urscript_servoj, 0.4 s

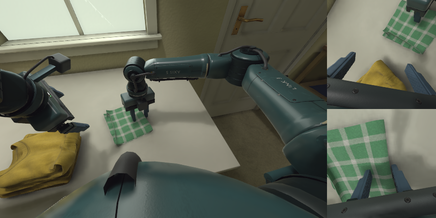R joints 85 17 -93 92 -92 81 59, 442 -1 817, -2 8 -100, 27 -96 -9, 42. L joints 106 55 -88 142 76 -90 26, 380 173 967, 53 -1 -85, -74 -49 -45, 106. Torso joints 299. Base. Head -14 48. Camera 105 -19 1225, 64 -16 -75, -24 -97 0
servoj([1.4859, 0.3018, -1.6231, 1.6050, -1.6087, 1.4218, 1.0303]) # right
rq_move(157) # right
servoj([1.8518, 0.9656, -1.5437, 2.4727, 1.3212, -1.5638, 0.4493]) # left
rq_move(8) # left
set_torso([0.299])
set_base([0.000, 0.000, 0.0000])
set_head([-0.2408, 0.8457])

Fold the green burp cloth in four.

servoj([1.4745, 0.2996, -1.6307, 1.5982, -1.6185, 1.4114, 1.0267]) # right
servoj([1.8510, 0.9655, -1.5442, 2.4703, 1.3210, -1.5629, 0.4473]) # left
